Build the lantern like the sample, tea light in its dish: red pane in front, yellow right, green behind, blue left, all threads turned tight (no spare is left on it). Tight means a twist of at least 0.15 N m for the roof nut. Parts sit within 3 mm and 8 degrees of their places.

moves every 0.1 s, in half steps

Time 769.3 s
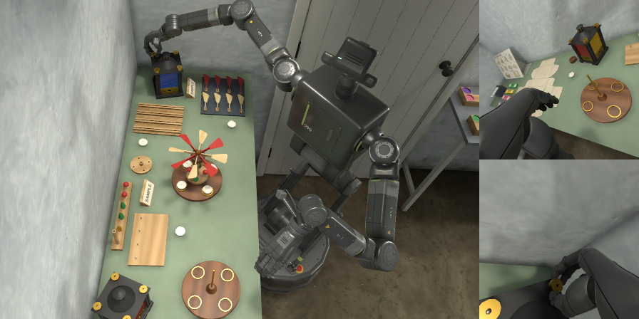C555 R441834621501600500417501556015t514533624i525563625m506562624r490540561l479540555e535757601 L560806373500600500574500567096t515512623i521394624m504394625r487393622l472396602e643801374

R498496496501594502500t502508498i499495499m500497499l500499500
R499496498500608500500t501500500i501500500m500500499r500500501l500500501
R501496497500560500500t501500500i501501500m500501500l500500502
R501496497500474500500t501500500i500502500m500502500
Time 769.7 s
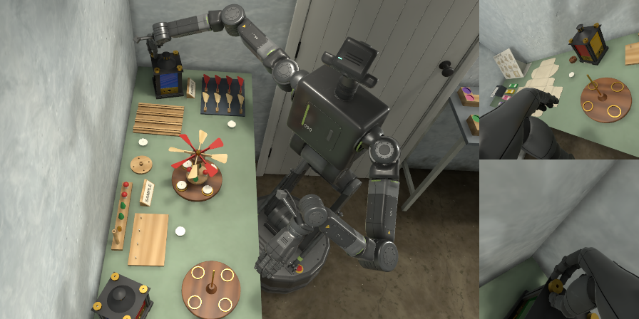C555 R440834621500600500462500592019t513531624i525564626m506564624r490540561l479539555e526761596 L560807372500600500574500567096t515512623i521394624m504394625r487393622l472396602e643801374

R502496499500416500500t501499500i500503500m500502500
R504496500500406500500t501498500i500503500m500503500
R504496500500414500500t500498499e538496521
R503496501500424500500
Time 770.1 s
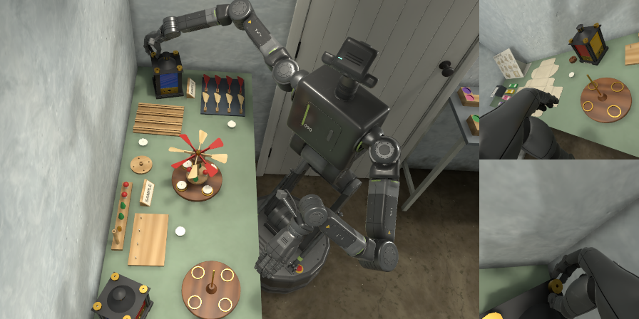C555 R441833621501600500417500556024t514528624i525567626m506567624r490540562l478539556e534757601 L560806373500600500574500567096t515512623i521394624m504394625r487393622l472396602e643801374

R500498500498434501500t500498500i499501500m500499500r500500501l501500501
R500498500498438501500m500500501r500500502l500500502
R500498500500436500500t501499501i499497500m500501501r500500504l500500503
R502498499502432499500t501504501i499494500m500497501
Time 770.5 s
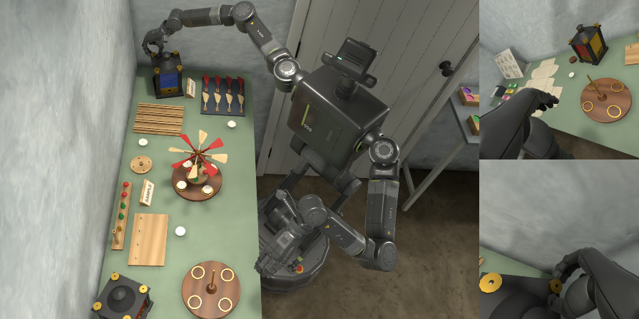C555 R441834622501600499401501514026t514526624i524567626m506567625r490540564l478539558e537762603 L560806373500600500574500567096t515512623i521394624m504394625r487393622l472396602e642801374

R501498497500432500500
R500496496501450502500t500505500i500499500m500495500
Rt500505498i499496499m500499499
Rt501513496i499493498m500496498r500501498l501500498
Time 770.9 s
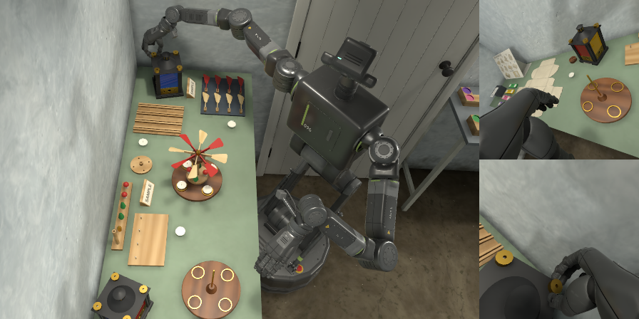C555 R440834622500600500402500480020t515529625i524564626m506563625r490540566l478539559e534769601 L560806373500600500574500567096t515512623i521394624m504394625r487393622l472396602e643801374

R503496496500500500500t501512496m500497498r500500497
Rt501513496i499493498m500496498l501500497
R501496497500510500500t501513496i499492497m500496498r500500497
R501496497500536500500t502515496i499491497m500494498r500500497l501500498
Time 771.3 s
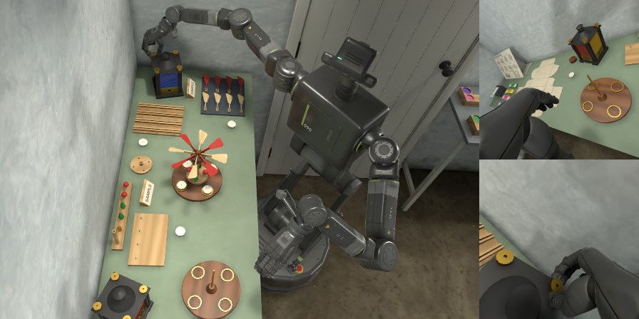C555 R440834622500600500402500482017t515531624i524563625m506563624r490540563l479539556e534768602 L560806373500600500574500567096t515512623i521394624m504394625r487393622l472396602e643801374

R501496497500558500500r500500497l500500498
R501494497500566500500t502516495r500500497l500500498
R500496496500566500500t502515495l500500498
R500496496500566500500t502514496i498492498m500495498r500501497l500501498
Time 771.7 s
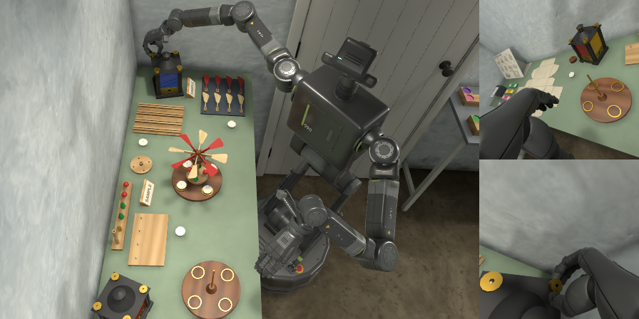C555 R441834622501600500403501524017t514531624i524563625m506563624r490540559l479539554e537759602 L560806373500600500574500567096t515512623i521394624m504394625r487393622l472396602e643801374

R500496496501566502500t503513496l500501498e483476488
R500496496500574500500t503512496m500496498l500501498
R500496496500580500500t503511497i499493498
R500496496500592500500t501505499i500497499m500498499
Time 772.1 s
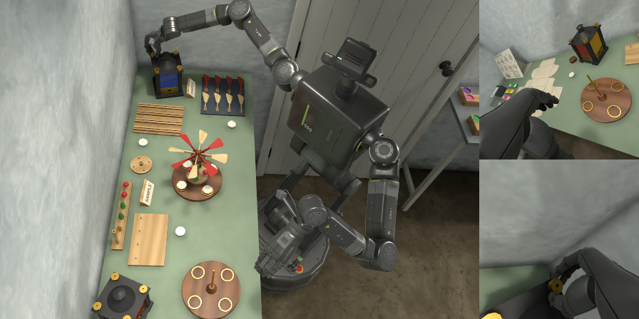C555 R441834621501600500426501567017t514531624i524563626m506563624r490541557l478541552e532756600 L560806373500600500574500567096t515512623i521394624m504394625r487393622l472396602e642801374

R498496496501606502500t500501500i500501500m500500501l500500501
R501496497500560500500t500499500m500501500r500500501
R501496497500474500500t501499500i500502500m500501500
R504496500500416500500t501498500i500503500m500502499
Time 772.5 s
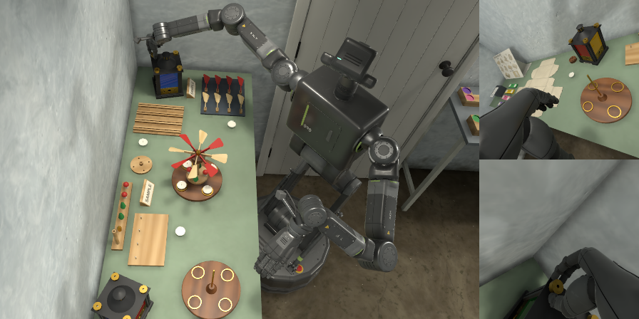C555 R440834621500600500452500587021t514529624i524564626m506565625r491541558l478541552e528759597 L559807372500600500574500567096t515512623i521394624m504394625r487393622l472396602e642801374

R507496501500408500500t500497500i500504500m500503500
R505496502500416500500m500503500
R500498500500424500500t500498500i500502500m500501500r500500502l501499502
R498498501500432500500m500501500r500499504l501498503
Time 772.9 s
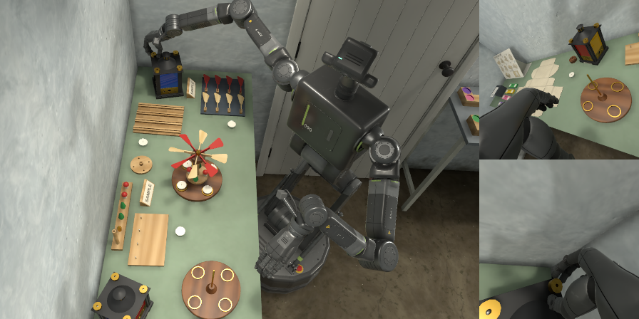C555 R441833621500600500414500550027t514526624i524568626m506568625r491541558l478541553e535755601 L560806373500600500574500567096t515512623i521394624m504394625r487393622l472396602e643801374

R499498498500436500500l501498503
R502496499500436500500t501502500i500498500m500499501r499500506l500499505
R504498498500434500500t501505500i500494500m500496501
R501498497500434500500
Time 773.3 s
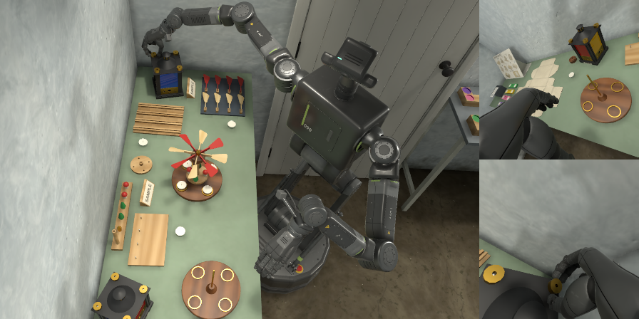C555 R441834622501600500400501503024t515528624i524566626m506567626r490540565l479538558e536763603 L560806373500600500574500567096t515512623i521394624m504394625r487393622l472396602e642801374

R500498496500472500500t500501500i500499500m500499500
R501496497500524500500t501508498i499495498m500496498r500500499l500501499
R503496496502558499500t502518494i498492497m500493496r500500497l501500497
R502494495501564502500t502520493i498490497m500491496l501501497e504454500
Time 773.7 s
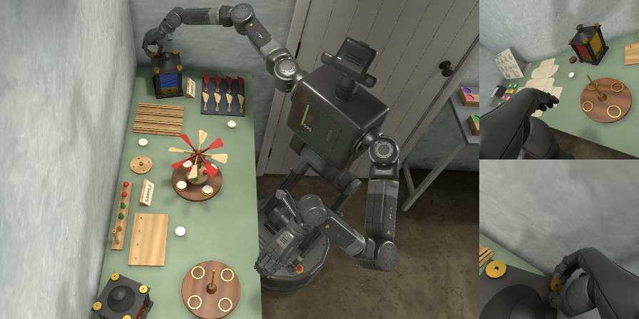C555 R441834622501600500400501507017t514532624i524564625m506563624r490540564l478539558e536762603 L560806373500600500574500567096t515512623i521394624m504394625r487393622l472396602e643801374

R500494496501564502500t503520493i498489497r500500497
R500494496501564502500i498488496m499492497r500500497l501501498
R500494496500568500500t503515495i498490497m499494498l500500498
R500494496498574501500i499491497m499495498r500500497l500500498
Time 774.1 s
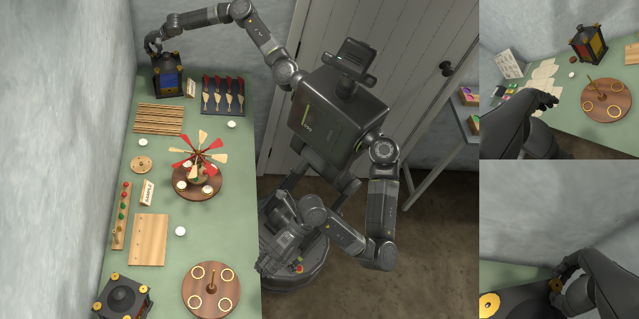C555 R441834621501600500413500550016t514532624i524564625m506562624r490540561l479540555e534754600 L560806373500600500574500567096t515512623i521394624m504394625r487393622l472396602e643801374

R498496496498580501500t503511497i499493498m500496499
R498496496501596502500t501505499i500497499m500498499r500501500
R498494496500600500500t501500500i500501500m501500500r500500502l501500501
R498496496500536500500t501499500i500502500m500501500
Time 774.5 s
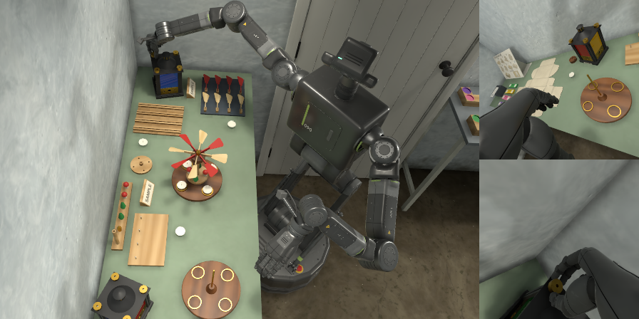C555 R440834621500600500458500591018t512531624i524564625m506563625r490540560l479540554e526758596 L560806373500600500574500567096t515512623i521394624m504394625r487393622l472396602e643801374

R501496497500452500500t501499500i500503500m500502500e526482516
R504496500500408500500t501499499i500503500m500502499
R506496499500408500500t501499499m500502499
R503496501500420500500m500502500
